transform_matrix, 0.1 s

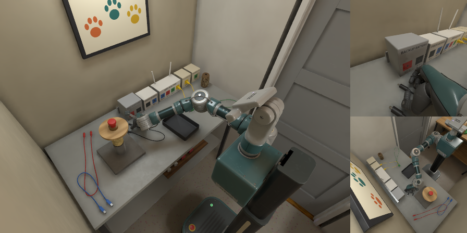R 723 89 15, 43 34 -83, 60 -80 -1, 11, tips 17 28 106, 18 66 107, 6 43 74, -10 40 66, -21 39 60. Base. Camera -37 488 961, 48 -49 -73, -70 -71 2
matrix: 0.670 0.601 0.435 0.723 0.497 -0.799 0.339 0.089 0.551 -0.011 -0.835 0.015; gripper: 0.011; thumb: 0.017 0.028 0.106; index: 0.018 0.066 0.107; middle: 0.006 0.043 0.074; ring: -0.010 0.040 0.066; little: -0.021 0.039 0.060
base: 0.000 0.000 0.000

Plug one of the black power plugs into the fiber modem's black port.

matrix: 0.670 0.602 0.435 0.727 0.497 -0.798 0.340 0.091 0.552 -0.012 -0.834 0.012; middle: 0.006 0.043 0.075; ring: -0.010 0.040 0.067; little: -0.021 0.040 0.059
